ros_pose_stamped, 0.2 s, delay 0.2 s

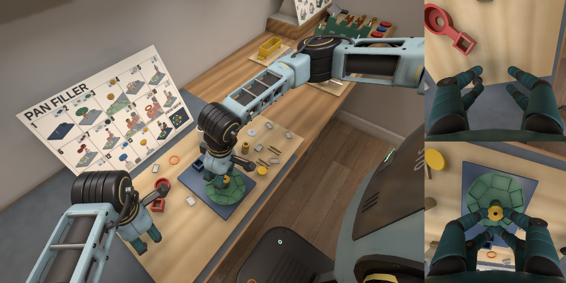R 391 48 75, 0 1 -100, -24 97 1, 20, tips 18 -17 130, 19 19 130, -19 6 131, -19 -5 131. L 430 280 85, 0 0 -100, -98 18 0, 40, tips 18 28 131, 19 -28 131, -19 -29 131, -19 28 131. Base. Camera 204 262 608, 43 -43 -79, -74 -67 -3
right_pose: {position: {x: 0.3914, y: 0.0481, z: 0.0748}, orientation: {x: 0.120, y: -0.993, z: -0.003, w: 0.001}}
right_gripper: {position: 0.0200}
right_thumb: {thumb_x: 0.0183, thumb_y: -0.0174, thumb_z: 0.1303}
right_index: {index_x: 0.0186, index_y: 0.0188, index_z: 0.1303}
right_middle: {middle_x: -0.0186, middle_y: 0.0064, middle_z: 0.1309}
right_ring: {ring_x: -0.0186, ring_y: -0.0045, ring_z: 0.1310}
left_pose: {position: {x: 0.4302, y: 0.2801, z: 0.0847}, orientation: {x: -0.638, y: 0.770, z: 0.000, w: 0.000}}
left_gripper: {position: 0.0404}
left_thumb: {thumb_x: 0.0184, thumb_y: 0.0282, thumb_z: 0.1308}
left_index: {index_x: 0.0186, index_y: -0.0285, index_z: 0.1310}
left_middle: {middle_x: -0.0186, middle_y: -0.0286, middle_z: 0.1312}
left_ring: {ring_x: -0.0186, ring_y: 0.0284, ring_z: 0.1313}
base: {forward: 0.0000, left: 0.0000, turn_left: 0.000}

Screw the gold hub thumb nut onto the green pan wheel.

right_pose: {position: {x: 0.3880, y: 0.0553, z: 0.0777}, orientation: {x: 0.331, y: -0.944, z: 0.001, w: 0.000}}
right_gripper: {position: 0.0426}
right_thumb: {thumb_x: 0.0182, thumb_y: -0.0311, thumb_z: 0.1305}
right_index: {index_x: 0.0186, index_y: 0.0327, index_z: 0.1306}
right_middle: {middle_x: -0.0186, middle_y: 0.0262, middle_z: 0.1313}
right_ring: {ring_x: -0.0186, ring_y: -0.0264, ring_z: 0.1314}
left_pose: {position: {x: 0.4301, y: 0.2800, z: 0.0848}, orientation: {x: -0.638, y: 0.770, z: 0.000, w: 0.001}}
left_index: {index_x: 0.0186, index_y: -0.0283, index_z: 0.1311}
left_middle: {middle_x: -0.0186, middle_y: -0.0287, middle_z: 0.1312}
left_ring: {ring_x: -0.0186, ring_y: 0.0285, ring_z: 0.1312}
base: {forward: 0.0000, left: -0.0001, turn_left: 0.000}
